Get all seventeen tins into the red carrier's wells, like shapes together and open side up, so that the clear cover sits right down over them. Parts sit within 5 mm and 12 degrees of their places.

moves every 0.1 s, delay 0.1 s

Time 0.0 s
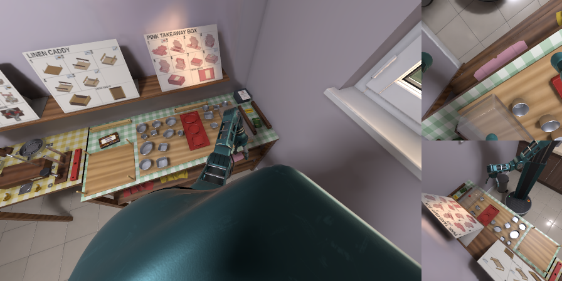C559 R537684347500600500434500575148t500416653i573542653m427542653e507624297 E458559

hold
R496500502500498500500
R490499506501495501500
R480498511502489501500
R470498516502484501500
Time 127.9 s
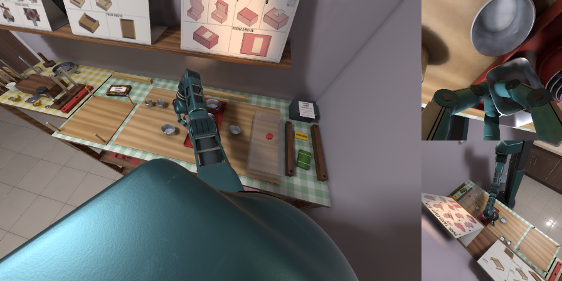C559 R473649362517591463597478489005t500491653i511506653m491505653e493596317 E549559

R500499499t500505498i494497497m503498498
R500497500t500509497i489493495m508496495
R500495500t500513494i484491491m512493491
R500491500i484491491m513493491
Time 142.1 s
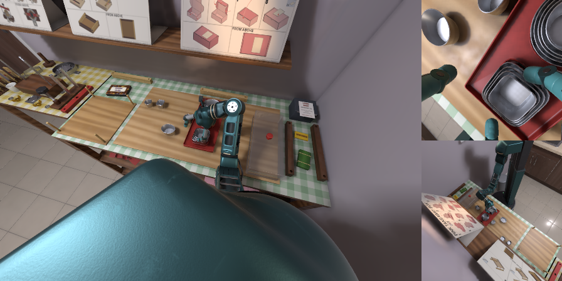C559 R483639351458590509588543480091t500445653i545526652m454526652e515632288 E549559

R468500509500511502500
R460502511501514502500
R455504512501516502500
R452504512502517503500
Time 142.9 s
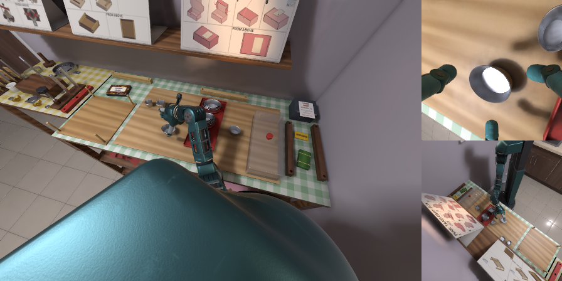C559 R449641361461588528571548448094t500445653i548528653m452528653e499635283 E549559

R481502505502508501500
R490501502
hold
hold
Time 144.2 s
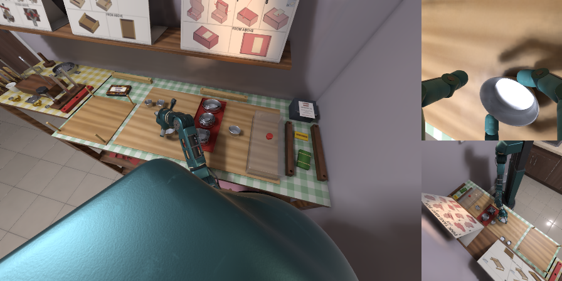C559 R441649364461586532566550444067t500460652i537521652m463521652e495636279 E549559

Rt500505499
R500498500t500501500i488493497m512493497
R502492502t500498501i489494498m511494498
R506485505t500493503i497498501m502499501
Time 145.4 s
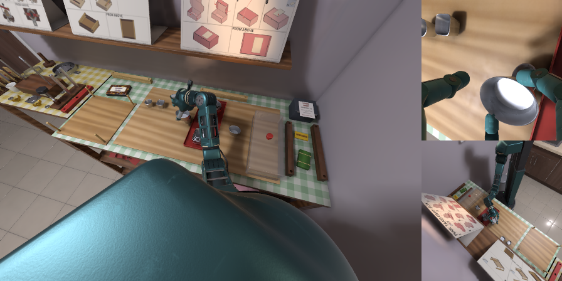C559 R463635380460586531568550447066t500461652i537521653m463521653e504626295 E549559

R540493530500498499500m508495498
R540495530500498500500i492495498
R540498529i491495498m509495498
R540501528500499500500
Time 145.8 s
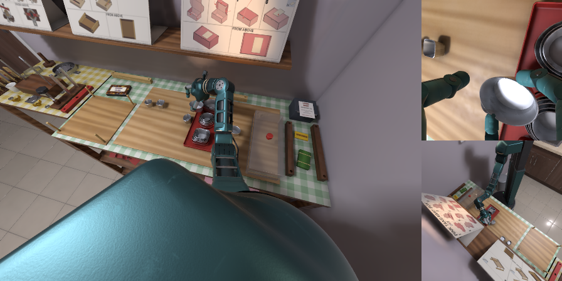C559 R481632393459587529570550449066t500461652i536521653m463521653e513616306 E549559

R535502526500498500500i490494498m510494498
R529502522
R521501515m511494497
R513501509i489494497
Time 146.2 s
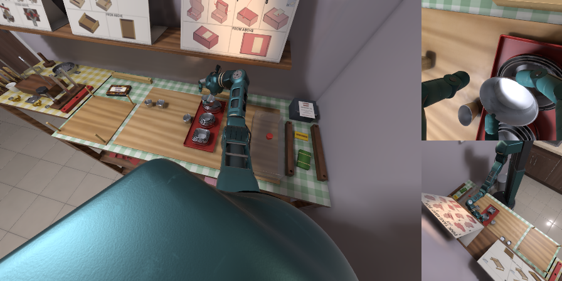C559 R496633403458587528571550451065t500461652i536521653m464521653e522602314 E549559

R505500504m512493497
Ri488493497
R500500500
Rm512493497
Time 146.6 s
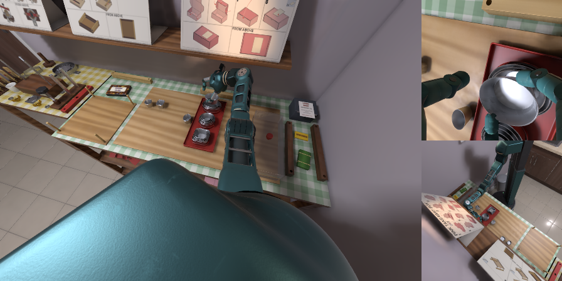C559 R500633406459587528571550451065t500461652i536521653m464521653e524597316 E549559

Ri487493497m513493497
R500501499500499500500t500497500i490494497m510494497
R501507499
R502513499500498500500t500497500
R501516499
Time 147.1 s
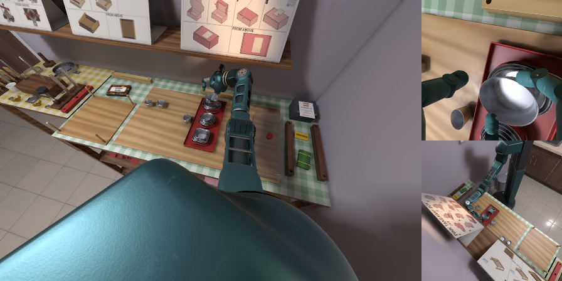C559 R500634406458587528572550451067t500459652i536521652m464521652e524597316 E549559

R501515500
R500512501
R499508503m509495498
hold
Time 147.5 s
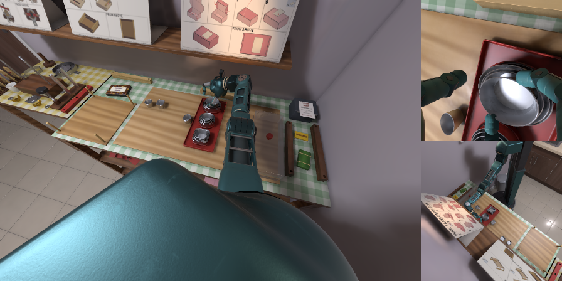C559 R500641406458587527572550452067t500458652i536521652m464521652e524596317 E549559

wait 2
Ri491495498
Rt500497500i493496498m507496498
Rt500492500i499499499m501499499
R500498500t500488500i504502500m496502500
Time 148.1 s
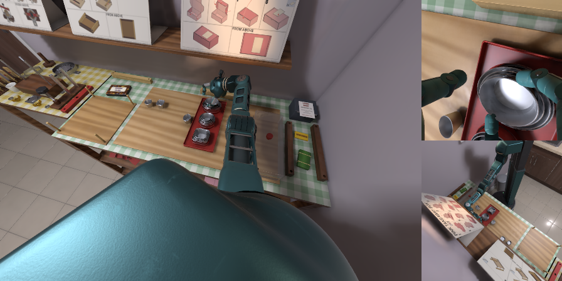C559 R500642406458587527572550452068t500457652i536521652m464521652e524594318 E549559

R500497500i506504500m494503500
R500496500i507504500m493504500
R502494498500501500500i507504500m493504500
R504492494i505503500m495503500
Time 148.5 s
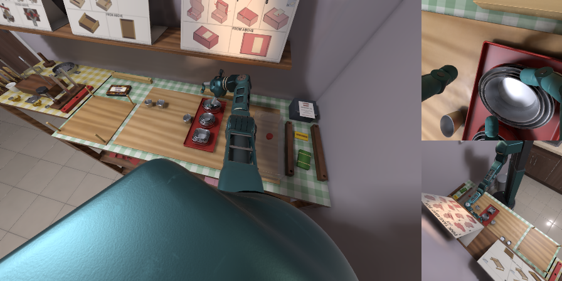C559 R500640406458587527572550452084t500446652i542524652m458524652e524595318 E549559

R509494487500502499500
R514497479500504499500m498501500
R520500468499506499500
R525502461498508498500
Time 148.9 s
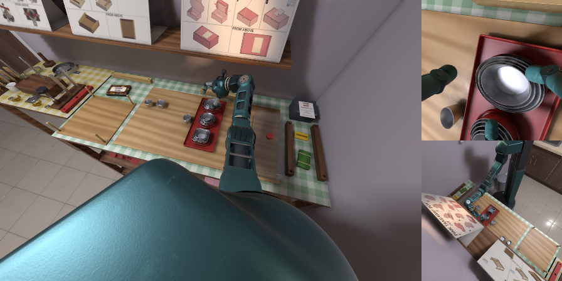C559 R504638401460587529571549449091t500445652i546527652m454527652e525606311 E549559

R528503458498508498500
R529504458498508498500
R529505458498509499500
R529505458498509499500
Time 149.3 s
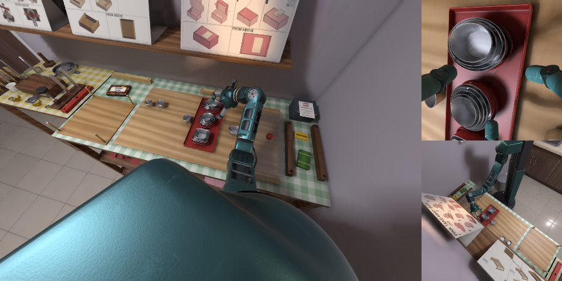C559 R515639383466589532565546440092t500445652i546527652m453527652e527623297 E549559

R527505460498507498500
R524505465498506498500
R519504473498505499500
R513502482498504499500
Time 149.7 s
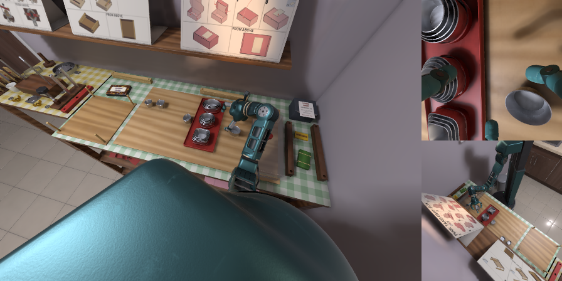C559 R527642366472590534558544432092t500445652i546527652m453527652e529632284 E549559

R506501492
hold
R500500500
hold
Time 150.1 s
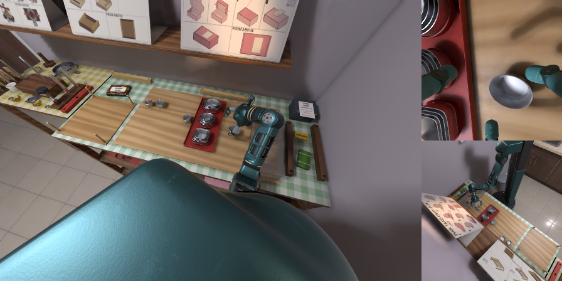C559 R530642361474591533556542429092t500445652i546527652m453527652e530634280 E549559

R500500500t500503500i497498500m503498500
R500506500500502500500t500509500i492496500m508496500
R500512501500503500500t500512500i489494500m511494500
R500514500500502500500t500512500i489494500m511494500
R500513500t500512500i490494500m510494500
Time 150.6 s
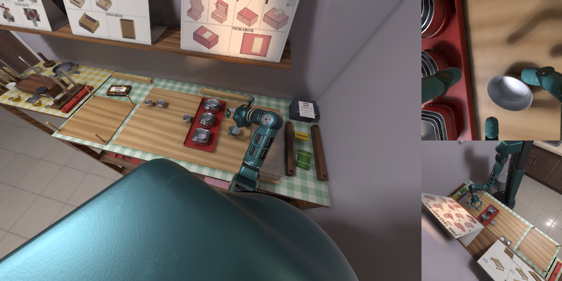C559 R530645361475591534555542428077t500453652i540523652m459523652e529635279 E549559

R500509500t500502500i498499500m502499500
R500506500t500506499i493496499m507496499
Rt500508498i488493497m512493497
Rt500511497i486492496m514492496
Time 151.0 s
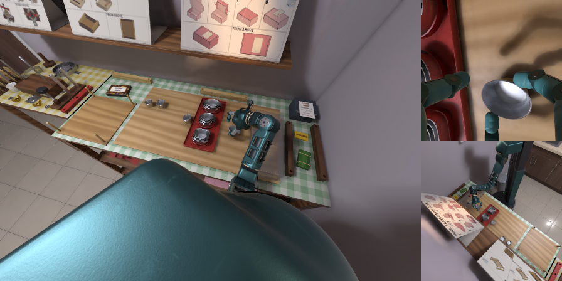C559 R530649361475591534554542427060t500462652i533519652m466519652e528636277 E549559

hold
Rt500503499
hold
R500499500
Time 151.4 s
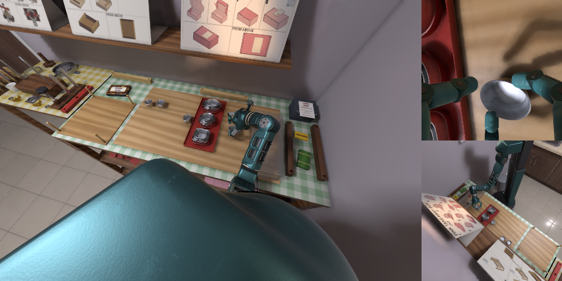C559 R530649361475591534554542427051t500472649i531518652m468518652e528636277 E549559

R498493503
R495486508500499500500
R487483518500496500500
R480483529500494500500
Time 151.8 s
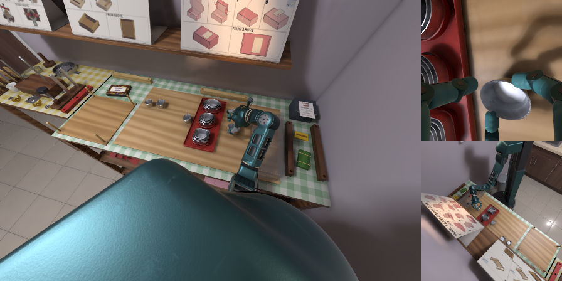C559 R529645364475591533555542428051t500472649i531518652m468518652e528635279 E549559

R476483537500493500500
R473483540500492500500
R472482540501492500500
R472482541501492501500
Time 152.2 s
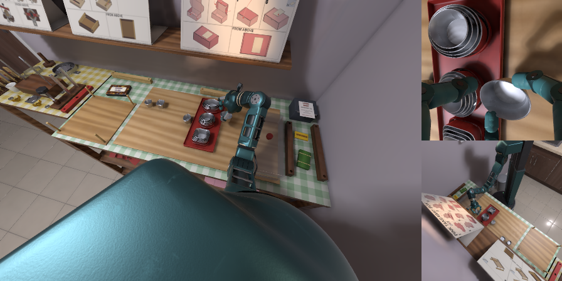C559 R518638380471591530563542434051t500472649i531518652m468518652e527625293 E549559

R471485542501492501500
R471490542501492500500
R475495537500493500500
R480498530501495500500
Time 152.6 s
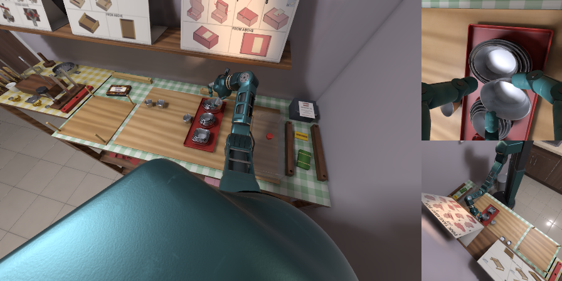C559 R506633398467591526570542443051t500472650i531518652m468518652e524610309 E549559

R486499520501496500500
R493500512
R497500506
hold
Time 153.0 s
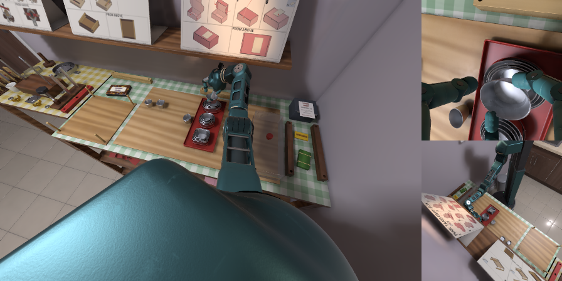C559 R501632405466591524573542446051t500472649i531518652m468518652e522596317 E549559

hold
hold
R502507500500499500500
R503514500500498500500
